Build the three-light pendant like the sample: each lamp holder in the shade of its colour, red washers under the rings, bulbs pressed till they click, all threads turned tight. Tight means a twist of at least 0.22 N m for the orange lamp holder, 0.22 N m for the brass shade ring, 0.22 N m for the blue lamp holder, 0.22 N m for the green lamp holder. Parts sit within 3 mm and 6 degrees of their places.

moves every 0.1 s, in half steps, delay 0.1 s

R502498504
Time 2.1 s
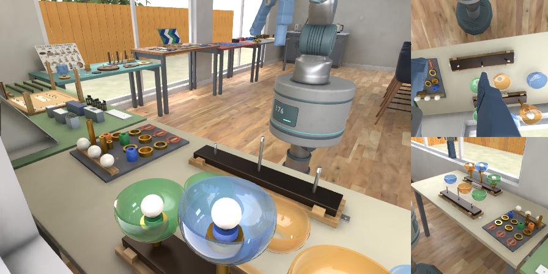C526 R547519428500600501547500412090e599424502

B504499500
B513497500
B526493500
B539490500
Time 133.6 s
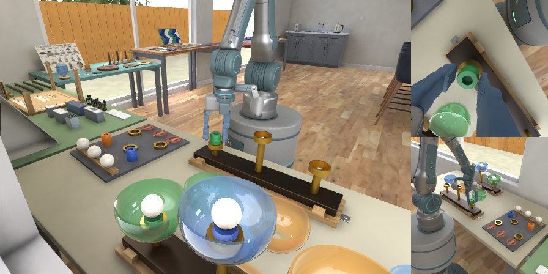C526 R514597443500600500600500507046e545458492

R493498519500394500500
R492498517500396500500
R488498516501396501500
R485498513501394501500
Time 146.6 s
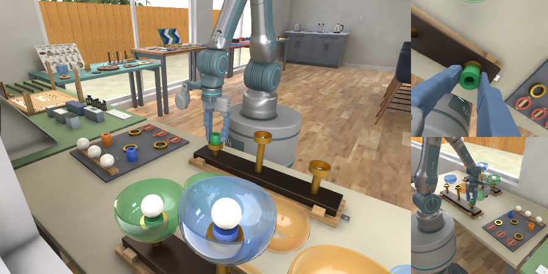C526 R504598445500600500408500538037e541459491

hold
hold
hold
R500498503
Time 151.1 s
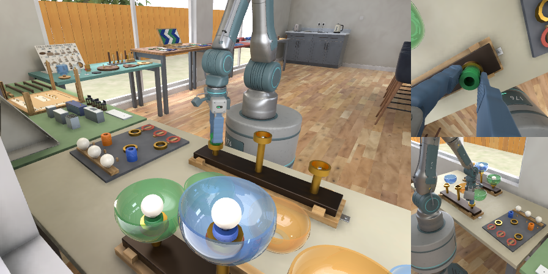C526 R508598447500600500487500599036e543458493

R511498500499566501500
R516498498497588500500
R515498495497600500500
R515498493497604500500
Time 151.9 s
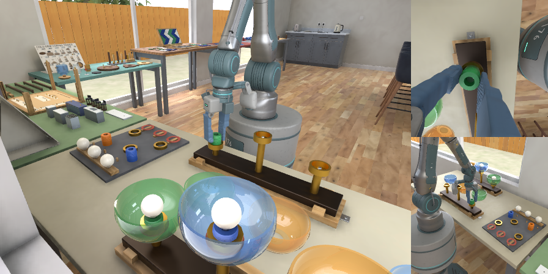C526 R513598445500600501591500542036e545458492

R501498484496604502500
R498498484496606502500
R495498485496606502500
R493498487496604502500
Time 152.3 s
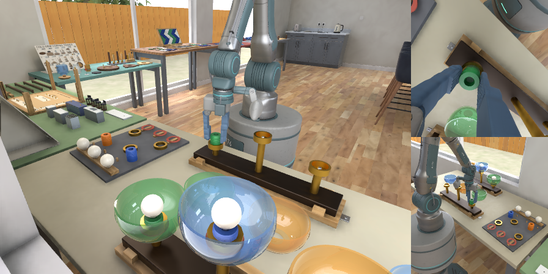C526 R513598441500600501593500464036e544458490

R488498489496604502500
R486498492497606500500
R486498495497606500500
R486498497499604501500
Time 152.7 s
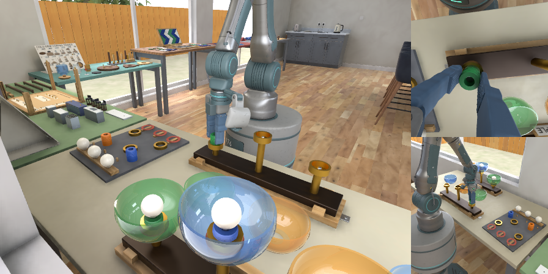C526 R510598439500600501540501408036e543459488

R484498502499606501500
R485498505499606501500
R486498509499606501500
R487498510499606501500
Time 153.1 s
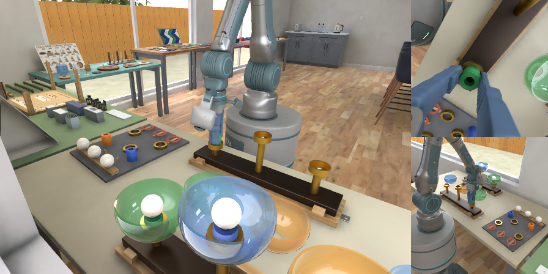C526 R507598439500600501462501408036e541459487

R490498513499604501500
R492498514499604501500
R495498517499606501500
R499498518499606501500
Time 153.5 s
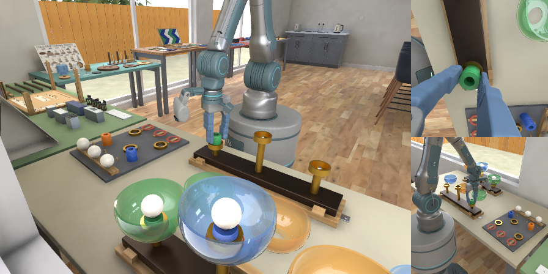C526 R504598441501600501407501463036e540459488

R502498516499592501500
R502498513499572501500
R503498508500546503500
R502498504501520501500
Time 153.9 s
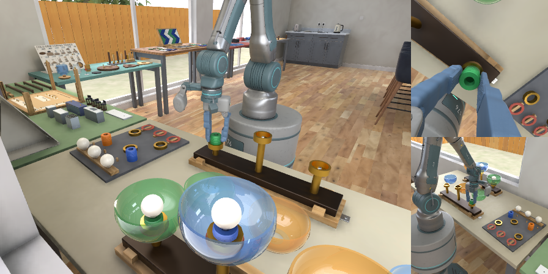C526 R504598444500600500405500530036e541459490

hold
hold
R501498501501500501510
hold
hold
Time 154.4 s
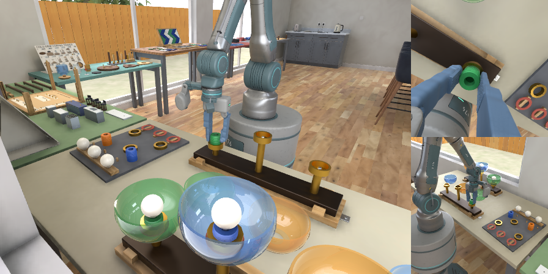C526 R504598445500600500408500539036e541459490

hold
R501496501
R500496503
R497498503500494500500
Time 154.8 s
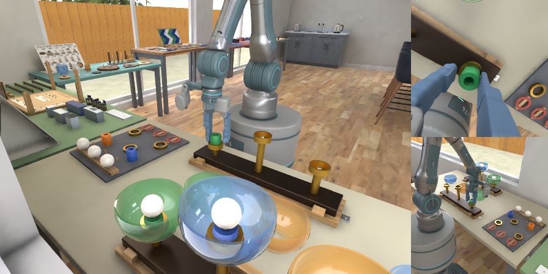C526 R504598445500600500408500539046e541459490

R496498499500472500500
R496498493500444500500
R500498486500416500500
R502498483500398500500
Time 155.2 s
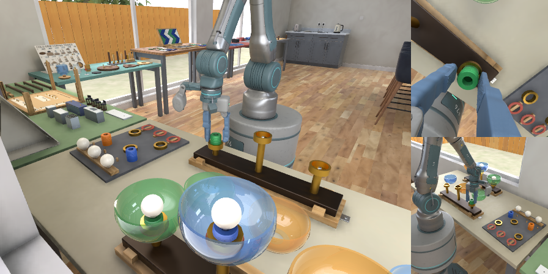C526 R503598444500600500402500518046e540459490

R505498483499390501500
R510498484499388501500
R515496487500388500500
R517496488501388501500
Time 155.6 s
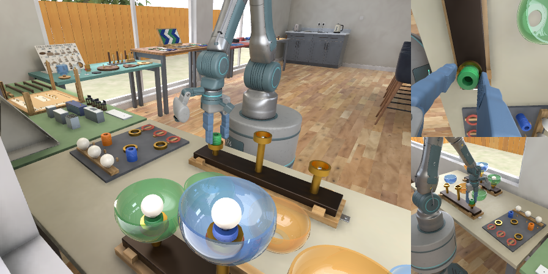C526 R504598440499600500419500441046e540459488

R518498493500388500500
R520498497500388500500
R521498501500390500500
R523498505500388500500
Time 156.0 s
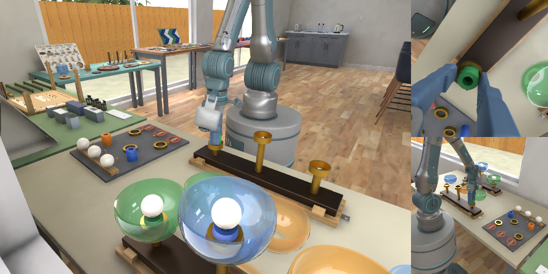C526 R508598438499600500491500400046e542459487

R519498510500388500500
R517498514500388500500
R514498517501388499500
R510498518501390501500
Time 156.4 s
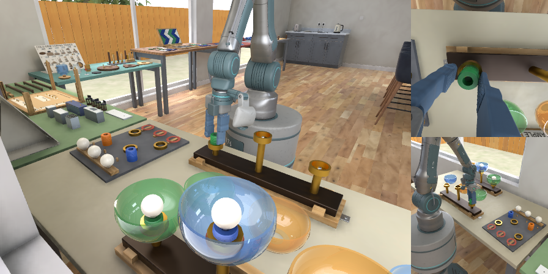C526 R512598439499600500569500428046e544458489

R508498521501390501500
R506498523501388501500
R499498521501388499500
R495498523503388500500
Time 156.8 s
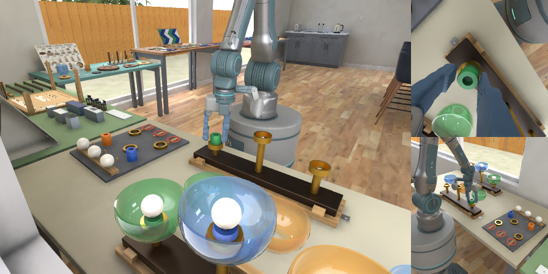C526 R514598443499600500600501504046e545458492

R490498519501388501500
R489498517501392501500
R487498510501412501500
R490498504500436500500
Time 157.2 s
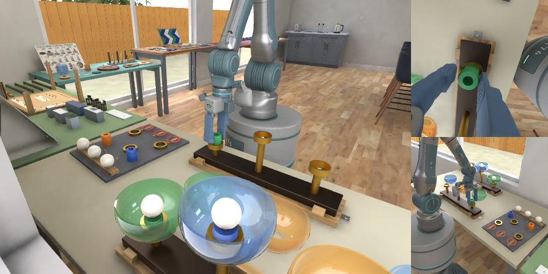C526 R512598447500600500564500577046e545457493

R494498503500466500500
hold
hold
R501496501500500500481
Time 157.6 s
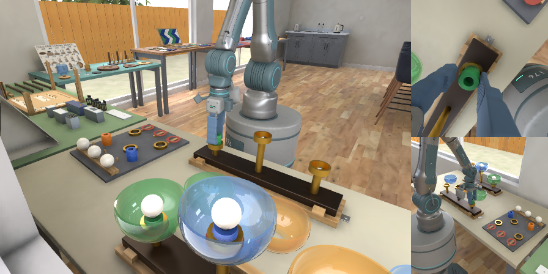C526 R510598447500600500538500592046e544457493

hold
R501498501
hold
hold
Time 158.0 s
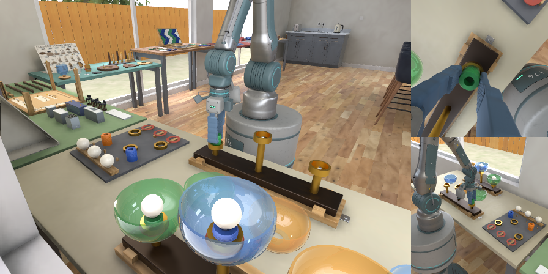C526 R510598447500600500538500592036e544457493

R504498501500516500500
R507498498500540500500
R510498496500566500500
R513498493500588500500
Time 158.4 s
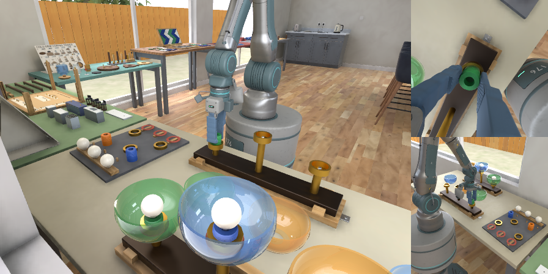C526 R511598447500600500551500586036e545457493

R511498488499598501500
R510498487497602500500
R505498486497604500500
R504498484497604500500
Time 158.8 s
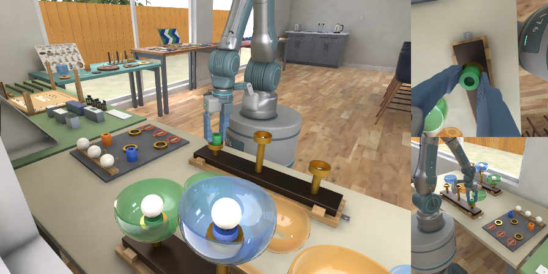C526 R513598444500600501595500531036e545458492

R500498486497604500500
R497498486497604500500
R494498486497604500500
R491498489497604500500
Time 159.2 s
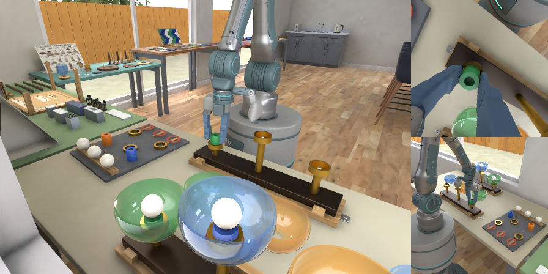C526 R513598441500600501589500455036e544458489

R487498490496604502500
R487498493497604503500
R484498496497604503500
R484498499497604500500
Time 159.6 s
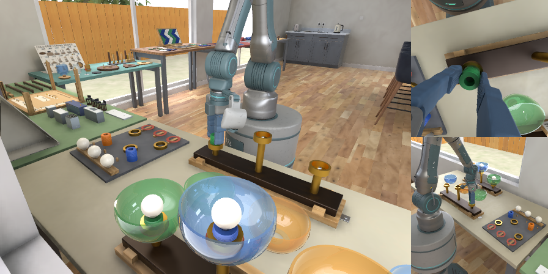C526 R510598439500600501531501405036e542459487

R486498503499590501500
R490498504497572503500
R493498504497552503500
R496498504497532503500
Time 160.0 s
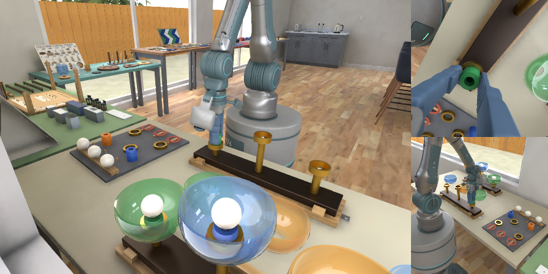C526 R507598439501600501464501407036e541459487

R497498503497522503500
R497498503497520503500
R497498503497518503500
R497498503497516503500
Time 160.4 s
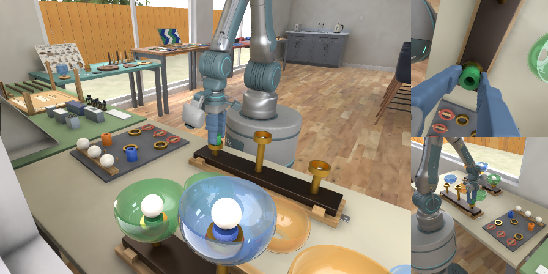C526 R506598439501600501446501416036e541460487

R499498501497514503500
R500498503497514503500
R500498503497512503500
R500498503497510503500
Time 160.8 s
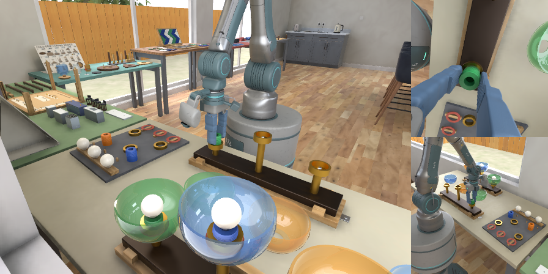C526 R506598439501600501436501423036e540460487

R500498503497510503500
R500498503497512503500
R500498503497512503500
R500498503497510503500
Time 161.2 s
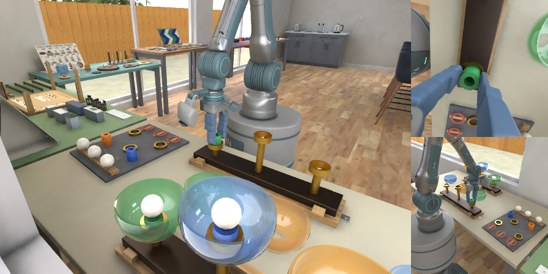C526 R505599440501600501430501428036e540460487

R500498503497510503500
R500498503497508503500
R501498501500498500500
hold
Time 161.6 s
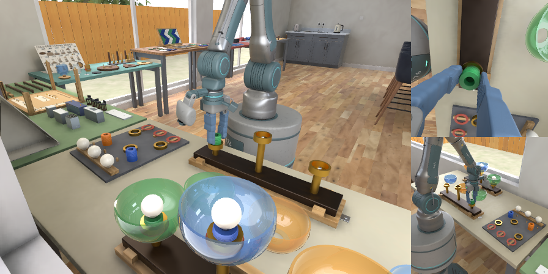C526 R505599440501600501427501432036e540460487

hold
hold
hold
R500498503500504500500
R500498503500506500500
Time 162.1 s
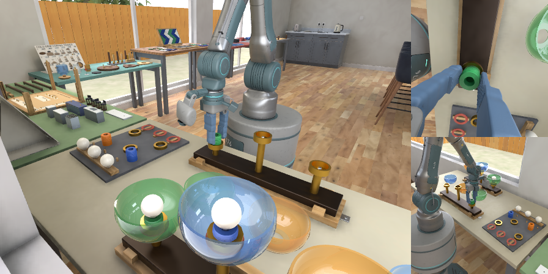C526 R505599440501600501427501431036e540460487

R500498503500506500500
hold
hold
R501498501500502500512
hold
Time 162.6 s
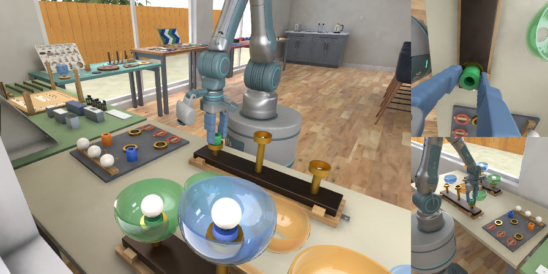C526 R505599440501600501426501433036e540460487

hold
hold
hold
hold
R500486503
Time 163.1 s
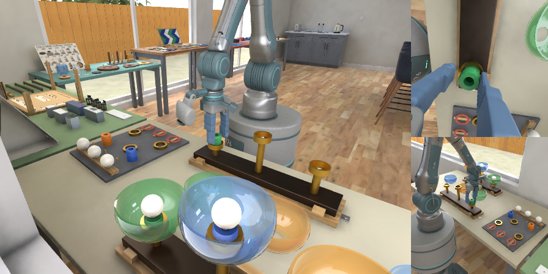C526 R505599440501600501426501433048e540460487

R499464501
R494438503500496500500
R486414506500490500500
R463414512500482500500
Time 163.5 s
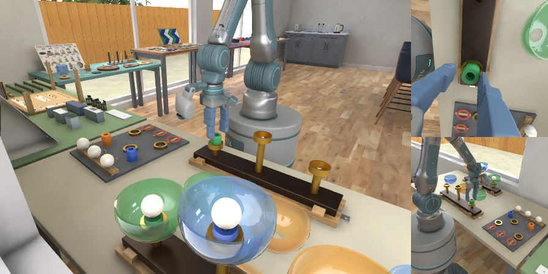C526 R504592440501600501426501433048e543458492

R434434523500474500500
R409462532500468500500
R397484535500466500500
R396500536500464503500
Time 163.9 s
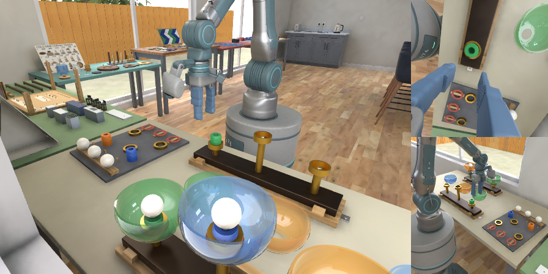C526 R491578444501600500440501420048e544456498

R397512535500462503500
R402518533500462503500
R406522532501462501500
R410522530500462503500
